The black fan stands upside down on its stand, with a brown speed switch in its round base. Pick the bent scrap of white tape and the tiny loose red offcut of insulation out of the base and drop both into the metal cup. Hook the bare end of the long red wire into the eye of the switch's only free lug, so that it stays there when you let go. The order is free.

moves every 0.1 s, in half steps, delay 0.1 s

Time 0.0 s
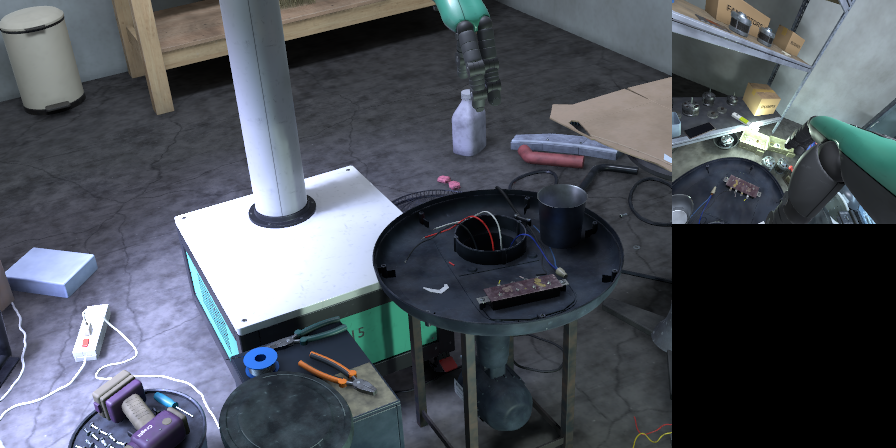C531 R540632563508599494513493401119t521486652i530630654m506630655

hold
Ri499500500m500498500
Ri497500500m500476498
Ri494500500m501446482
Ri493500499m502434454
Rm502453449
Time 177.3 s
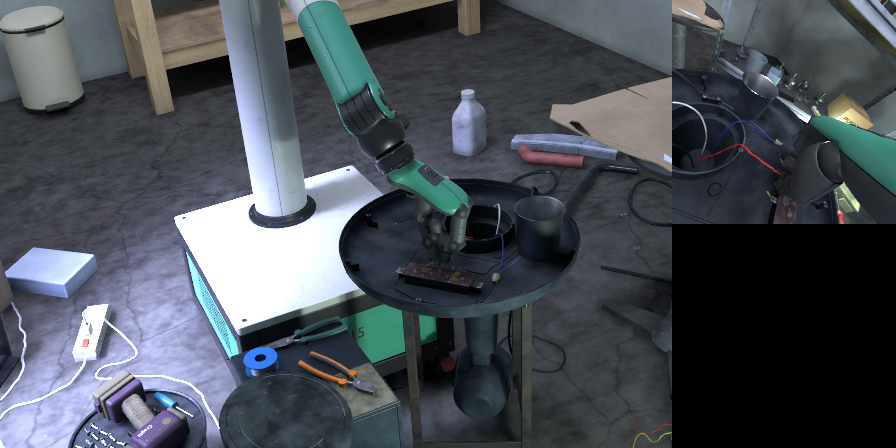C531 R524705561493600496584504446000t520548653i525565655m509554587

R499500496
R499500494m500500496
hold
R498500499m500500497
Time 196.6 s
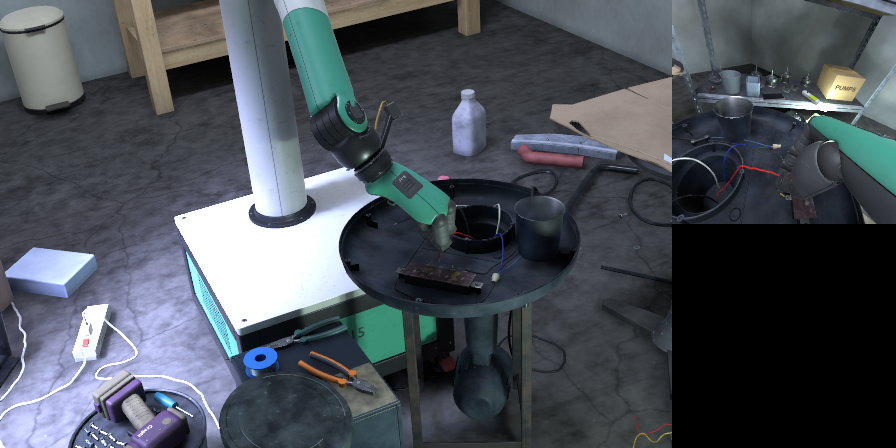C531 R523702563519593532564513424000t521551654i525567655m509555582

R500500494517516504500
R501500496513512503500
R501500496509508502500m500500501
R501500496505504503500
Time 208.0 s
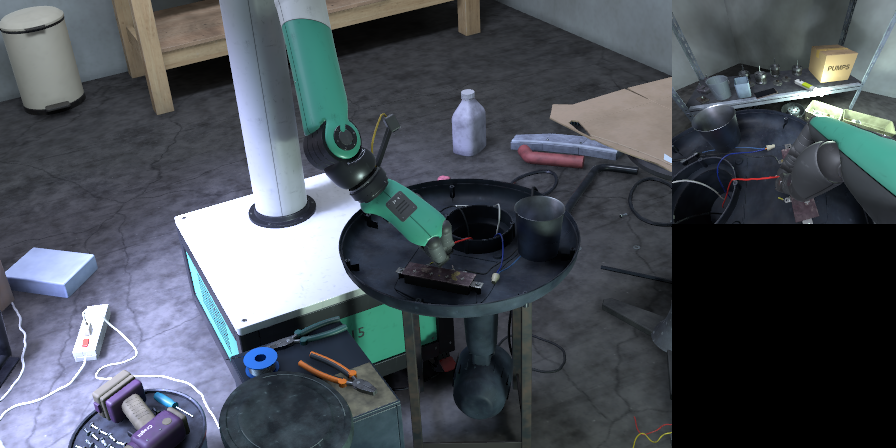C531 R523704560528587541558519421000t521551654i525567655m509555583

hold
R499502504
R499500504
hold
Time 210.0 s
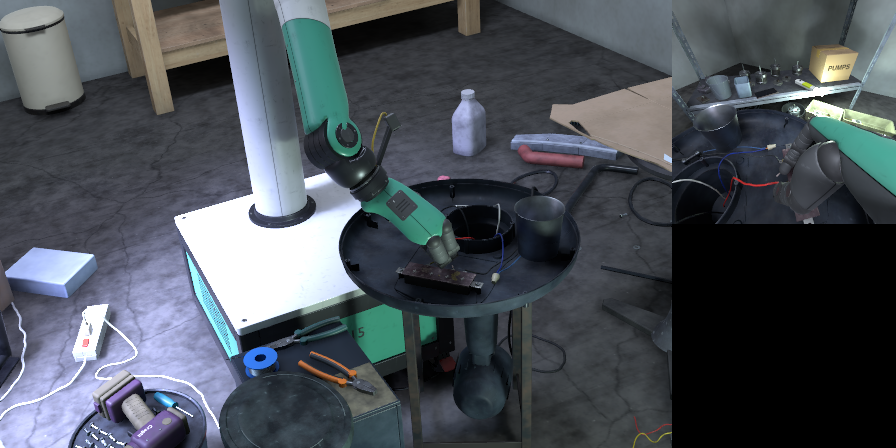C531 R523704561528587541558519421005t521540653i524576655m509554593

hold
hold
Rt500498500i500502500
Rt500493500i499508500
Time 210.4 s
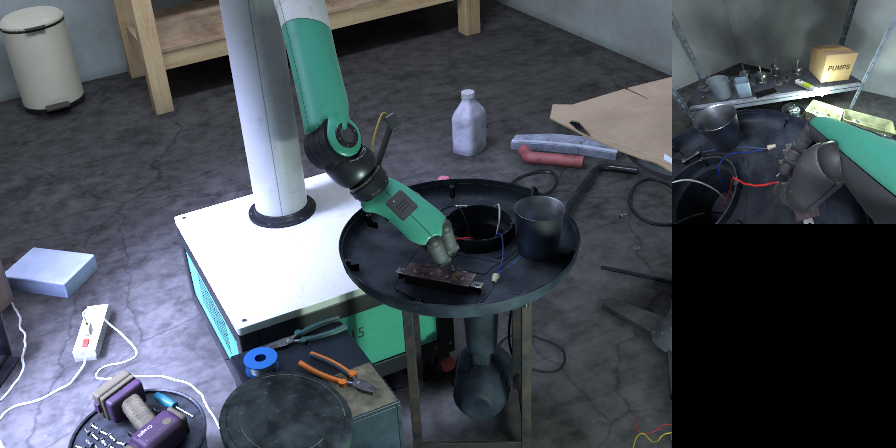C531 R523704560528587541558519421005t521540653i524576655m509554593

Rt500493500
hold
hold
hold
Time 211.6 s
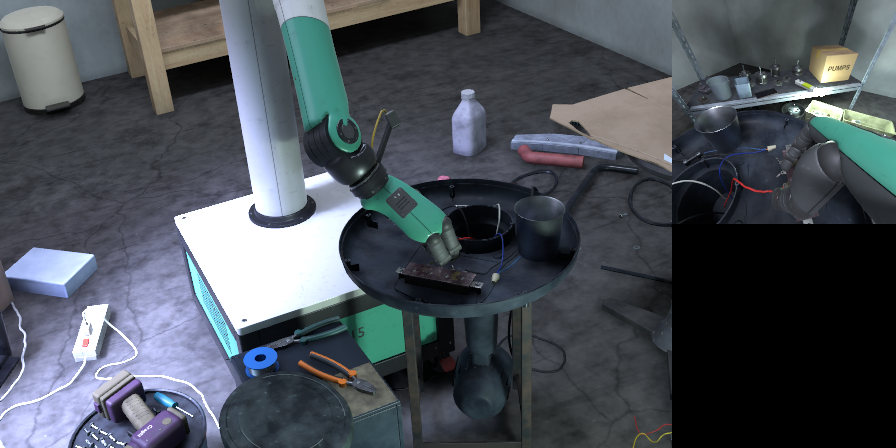C531 R523702560528587541558519421016t521533653i523584655m509554593

hold
R500498500
hold
hold
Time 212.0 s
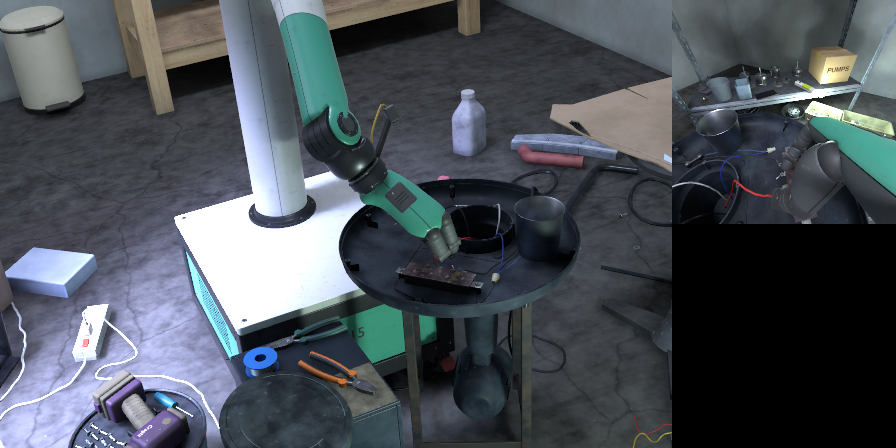C531 R523700560528587541558519421016t521533653i523584655m509554593

R501498504496498501500t500503500i500496500
R501498506492494502500t500506500i501493500
R502500510489492505500
R505500511483490506500t500505500i501495500
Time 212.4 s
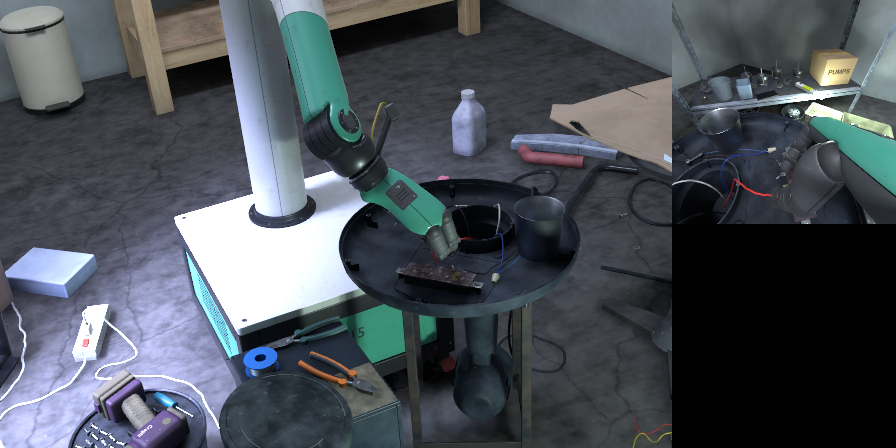C531 R523700561525589539560517422010t521536653i523579655m509554593

R504500516477488508500t500501500
R504498517474486511500t500504499i500494499m500500498
R505498519474486511500t500501500i500498500m499500500
R506498517474486511500t500501500i500501500m500500501
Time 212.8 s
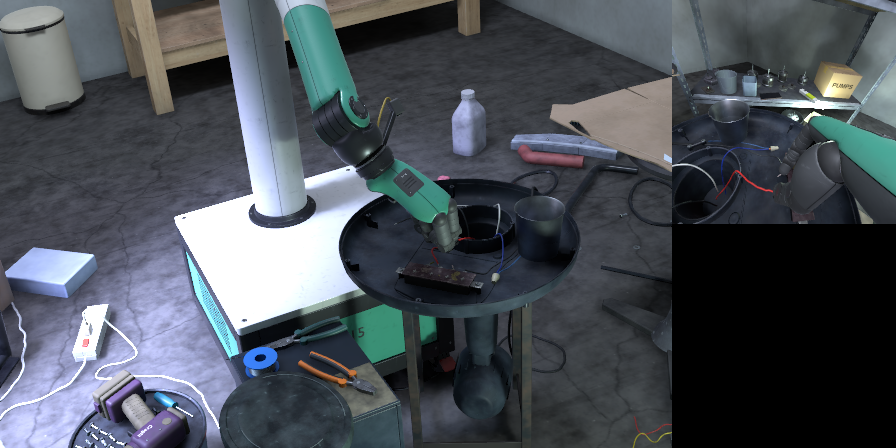C531 R523700564515596524566508426003t522540653i524573655m509554592

R506500515478488510500m500500501
R503502514482490509500
R501504512485490506500
R502506510487492505500
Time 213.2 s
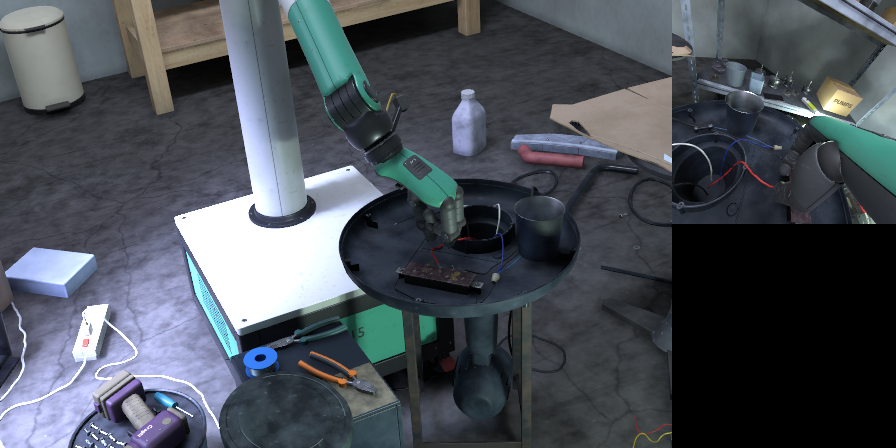C531 R524700566506599509573502431004t521540653i524575655m509554593

R501512510493496504500
R502516508496498501500
R501516504
R499516502
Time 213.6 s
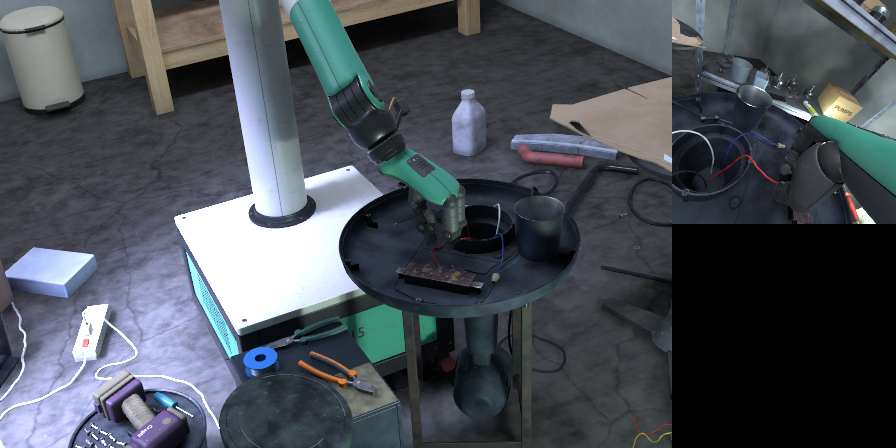C531 R524703568504600504575500434004t521540653i524575655m509554593

R500512502
R500508502
hold
hold
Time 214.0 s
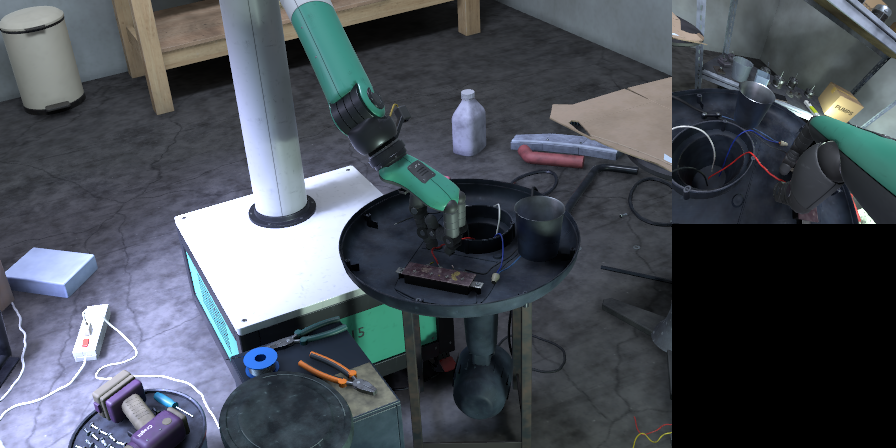C531 R524706569504600504575500434004t521540653i524575655m509554593

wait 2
Rt500505500i501495500
hold
Rt500505500i501494500
Rt500504500i500494500
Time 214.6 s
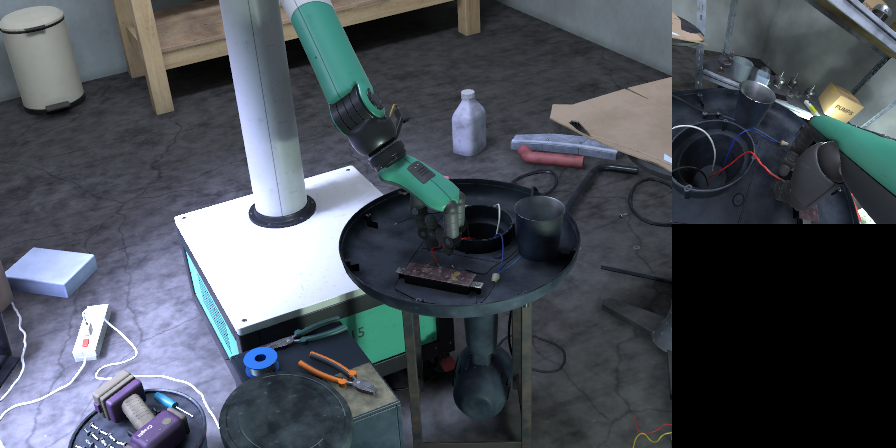C531 R524706568504600504575500434000t522544653i525571655m509554593

Rt500504500i500495500
Rt500504500i501494499
Rt500505500i501494499
Rt500506500i501494499
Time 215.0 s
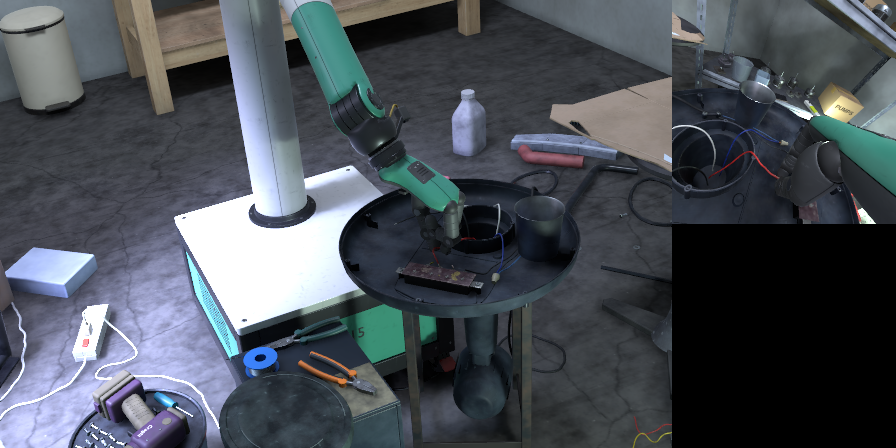C531 R524706568504600504575500434000t522548654i525567656m509554593

Rt500506499
Rt500505499
Rt500506498i501493498m500500497
Rm500499496
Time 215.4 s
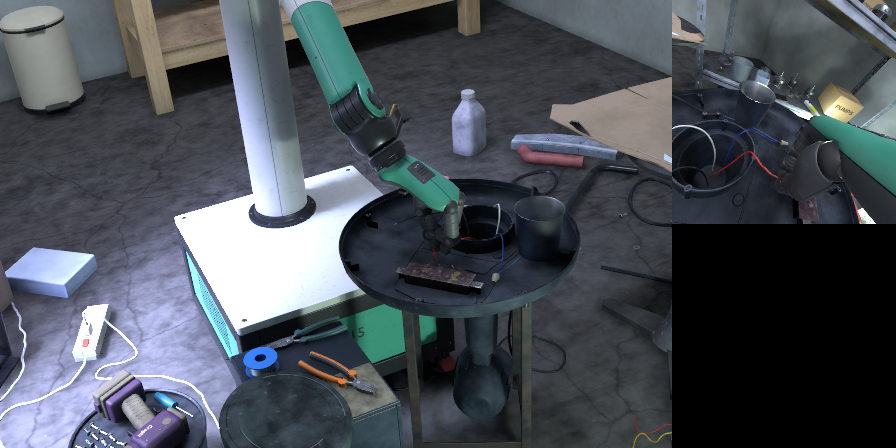C531 R524706568504600504575500434000t522550654i525567656m509554593

R500498500m500500496
R500496500m500500496
R500494500
R500494500m500500498
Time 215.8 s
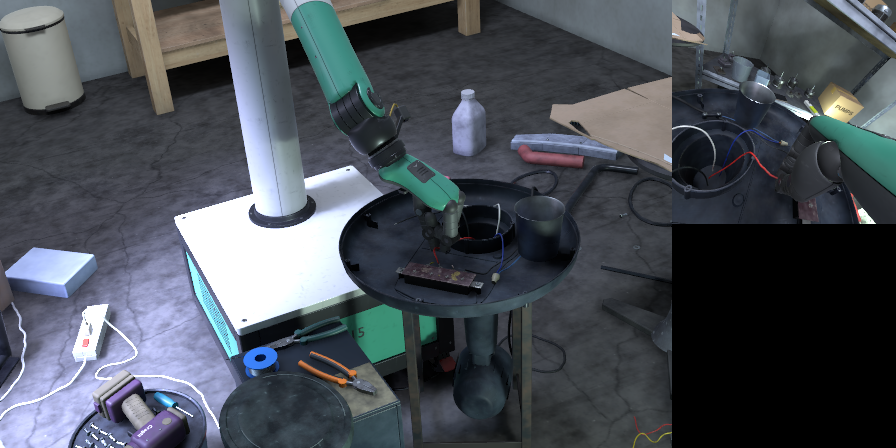C531 R524705568504600504575500434000t522549654i525566655m509554587

hold
Rm500500499
hold
hold
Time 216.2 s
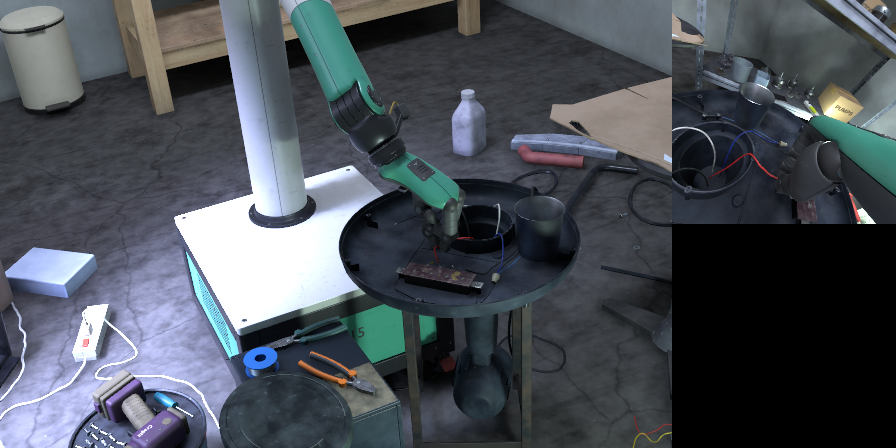C531 R524705569504600504575500434000t522549654i525566655m509554586

hold
R500496498
R500494498
R500494500
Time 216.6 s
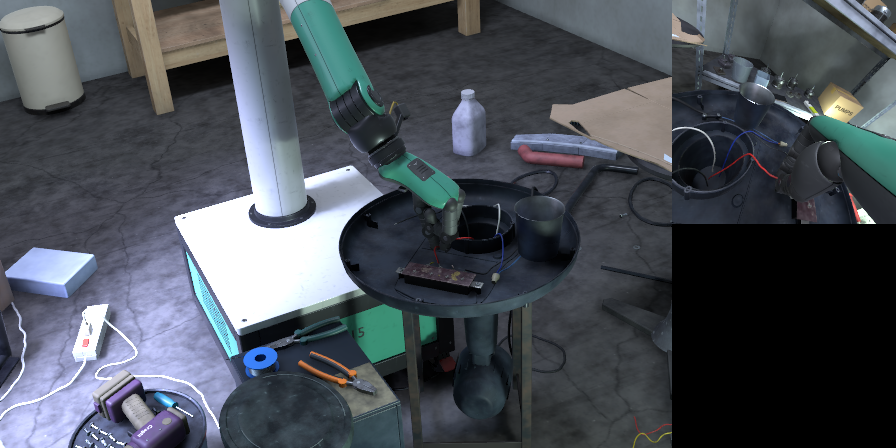C531 R524704568504600504575500434000t522549654i525566655m509554586

R500496500
hold
R500498500
hold
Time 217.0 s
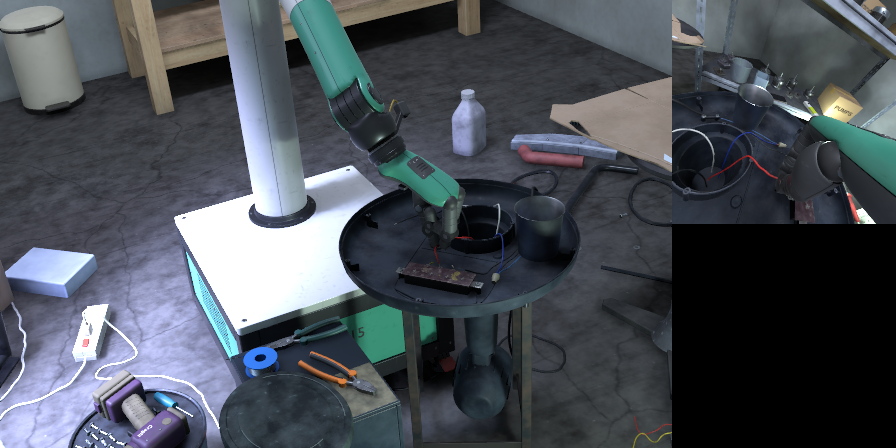C531 R524704568504600504575500434000t522549654i525566655m509554586

hold
R500496498
R500494498
R501494496
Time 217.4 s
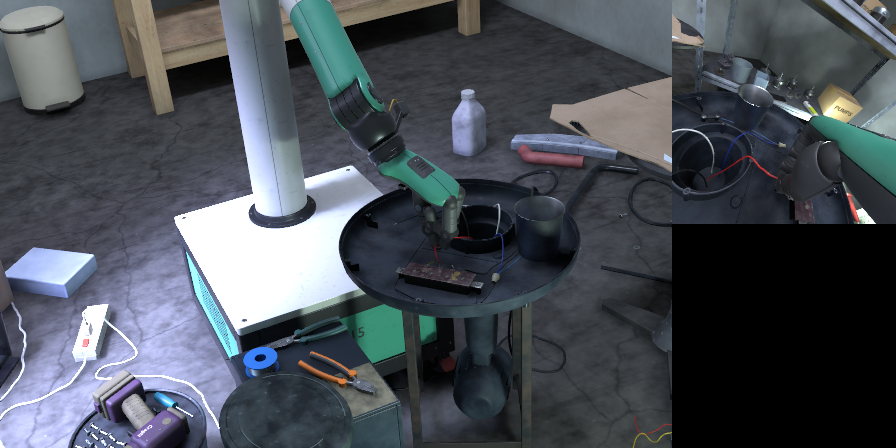C531 R524703568504600504575500434000t522549654i525566655m509554586

R501494496
hold
R498498500
hold
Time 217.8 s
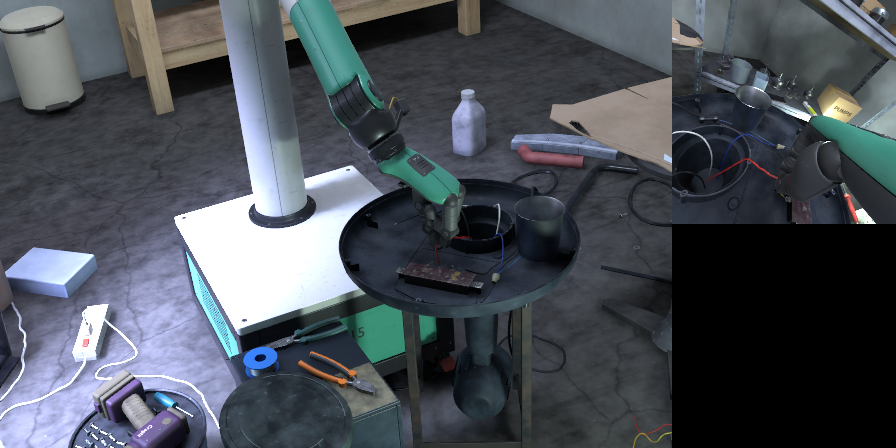C531 R524702567504600504575500434000t522549654i525566655m509554586

hold
R502504500
R502508500
R502508500
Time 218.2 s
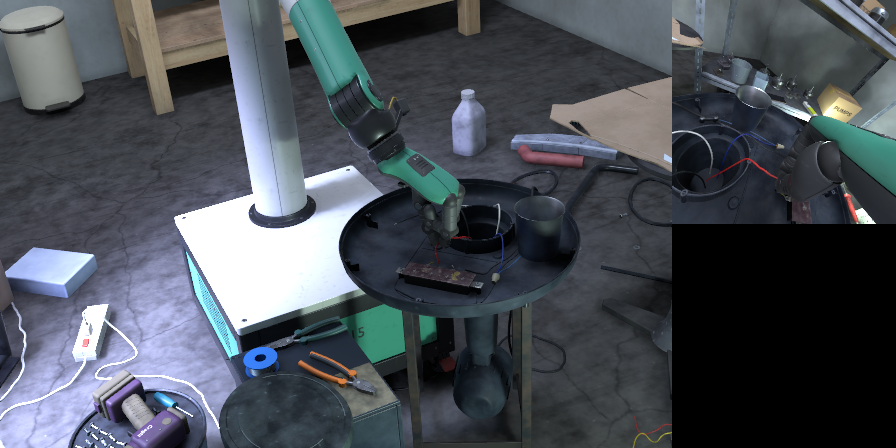C531 R524703567504600504575500433000t522549654i525566655m509554586

R502508500
R502506500
hold
hold
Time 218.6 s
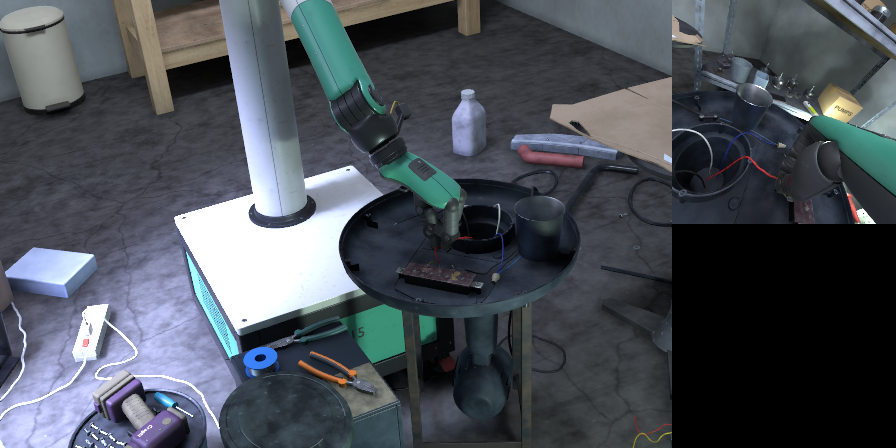C531 R524704567504600504575500434000t522549654i525566655m509554586

hold
hold
Rt500504498i501496498m500500501
Rt499498499i499502500m500500503
Rt499492499i498513501m500500506
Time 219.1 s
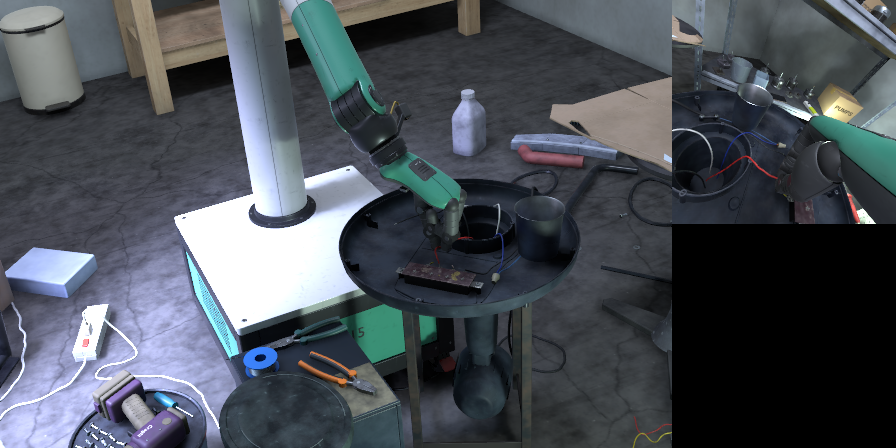C531 R524704567504600504575500434000t522549654i525566655m509554586

Rt499490500i498511500m500500506
Rt500492500i499509499
Ri500503499
Ri500501500
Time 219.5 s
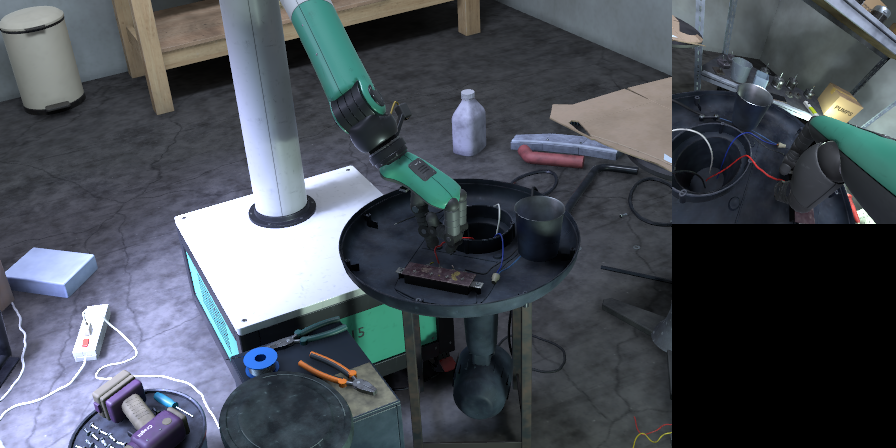C531 R524704567504600504575500434006t521539653i523577655m509554593

hold
hold
hold
hold
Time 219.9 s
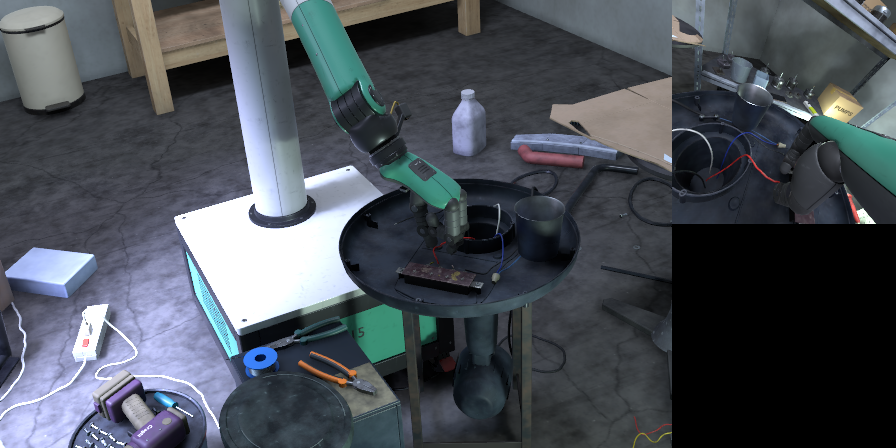C531 R524704567504600504575500434007t521539653i524578655m509554593

hold
R500492500
R500482500
R498474500
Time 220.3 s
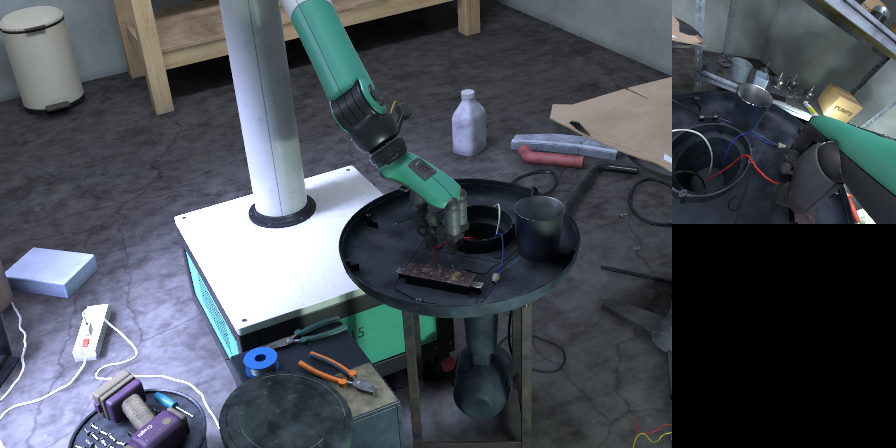C531 R524703567504600504575500434007t521539653i524578655m509554593

R498466500
R500452500
R500444502
R500444500
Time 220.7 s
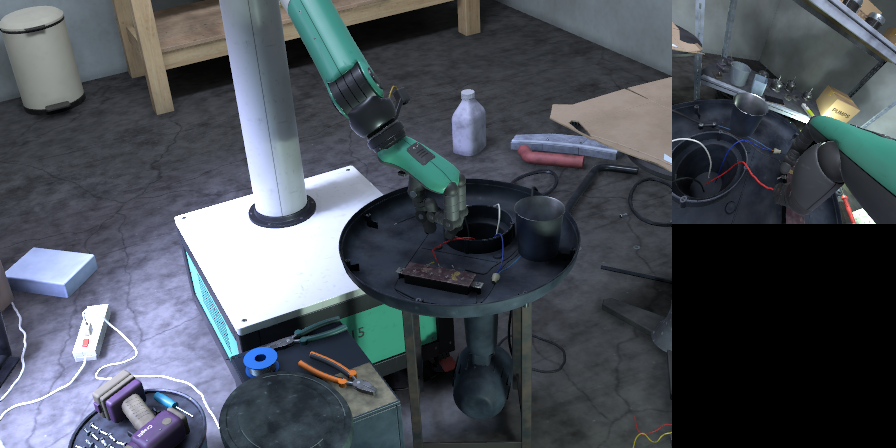C531 R524694567504600504575500434007t521539653i524578655m509554593

R502448500
R502456500
R500468500
R500484500
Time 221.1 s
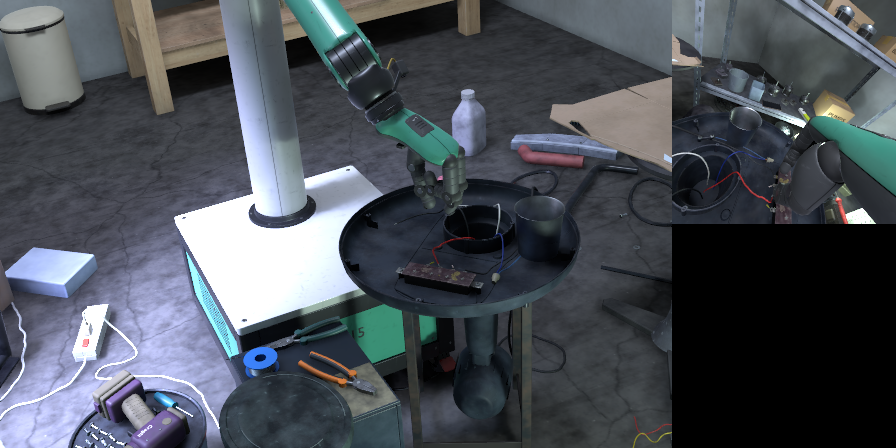C531 R524683567504600504575500434007t521539653i524578655m509554593

R500496500
hold
hold
R486502510501494504500t500497500i499503500
R471506522504488509500
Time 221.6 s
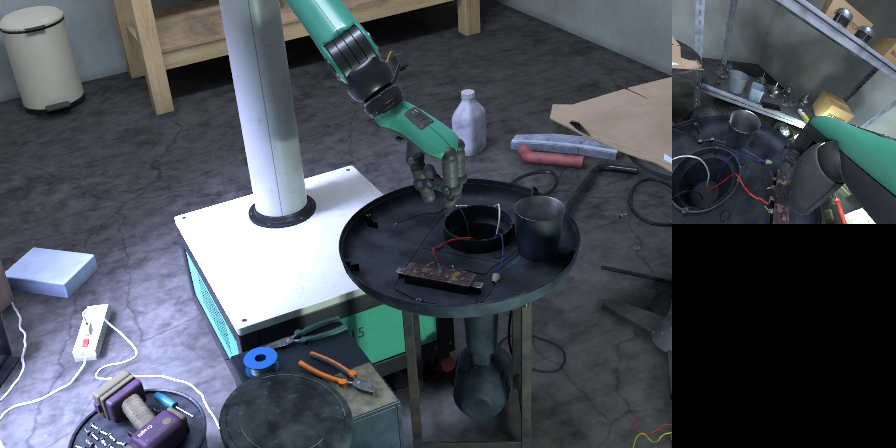C531 R524682567503600504575500434007t521538653i524578655m509554593

R456512536507484513500
R443514545508482516500i500501500
R432516550511478520500
R427518556513476519500
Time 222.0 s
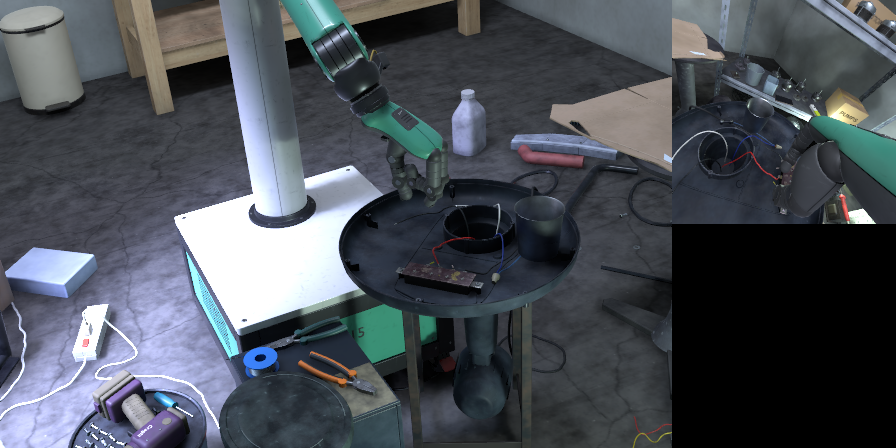C531 R513684576492599509582512445011t521536653i523580655m509554593

R426518556515476519500
R424520559517476518500
R426528556517478516500
R431536553512480515500
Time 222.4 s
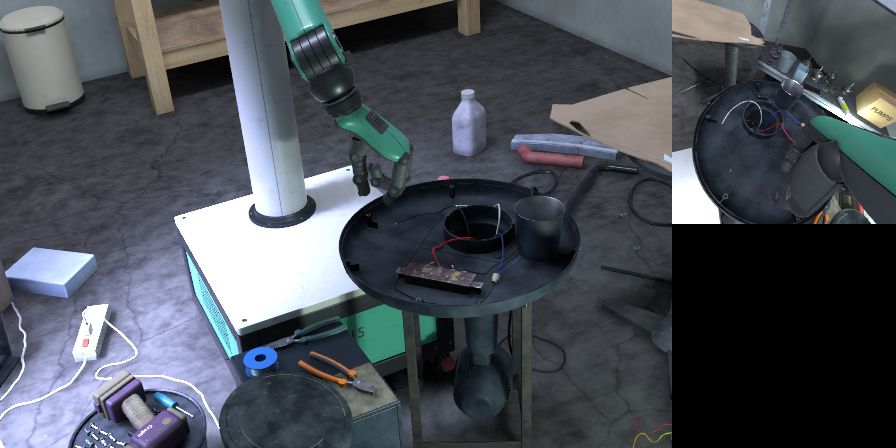C531 R495689589477596517588528463011t521536653i523580655m509554593

R454550537501488510500
R478562520491496504500
R492554508488500503500
R497538503488500501500
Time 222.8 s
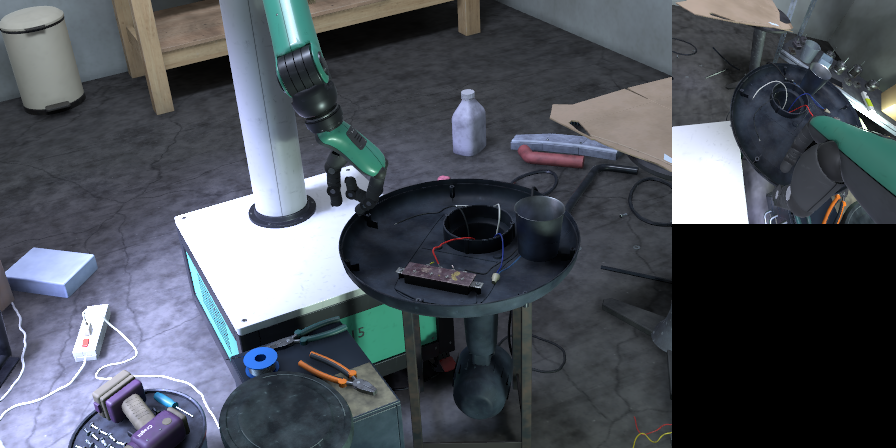C531 R486700596471594515589533469011t521536653i523580655m509554593

R499526502487500499500
R500522502489502499500
R500520502492502500500
R498516500492502500500
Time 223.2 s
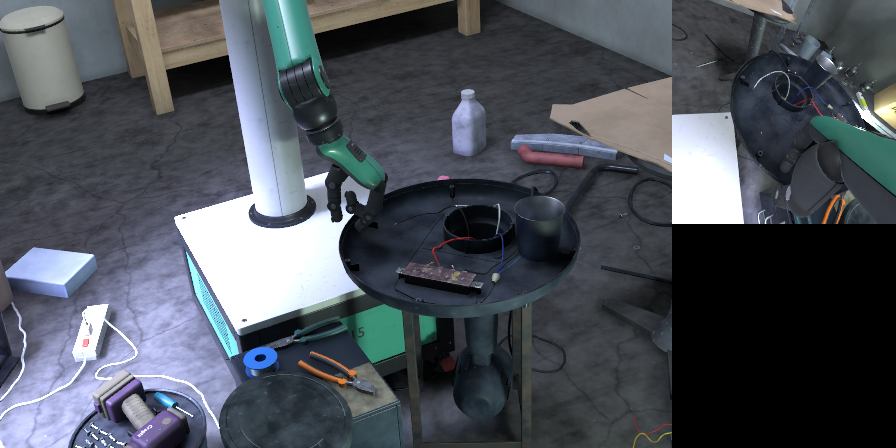C531 R486707596471595507589530465011t521536653i523580655m509554593

R498512500
R500508502496500501500
R500504500
hold
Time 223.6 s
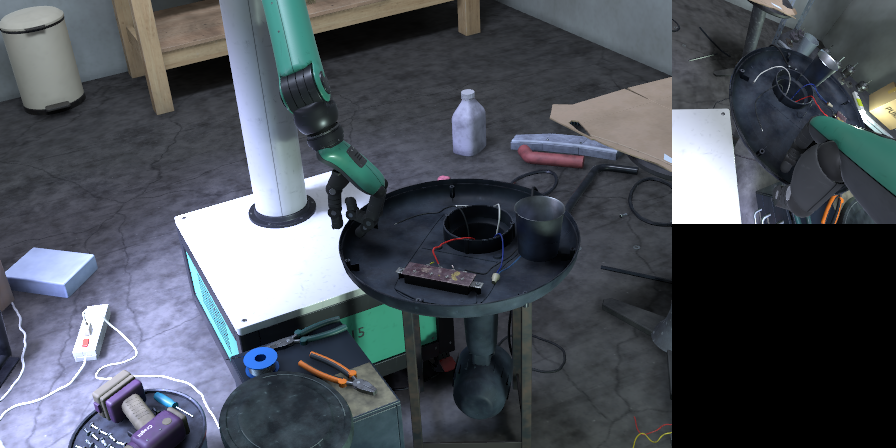C531 R486709596470595504589529464011t521536653i523580655m509554593

hold
Rt500503500i500496500
Rt500505500i500494500
Rt500505500i501494500
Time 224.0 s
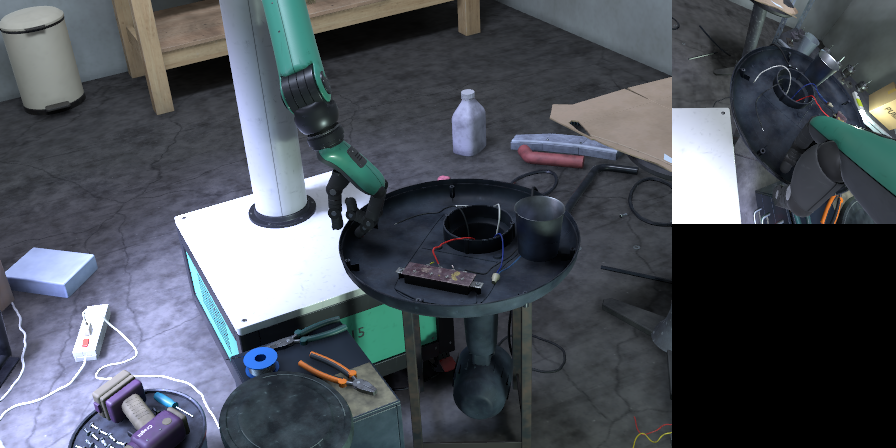C531 R486709596470595503589529464007t521538653i523577655m509554593

Rt500505500i501493500
Rt500504500i501494500
Rt500504500
Rt500504500i500499499
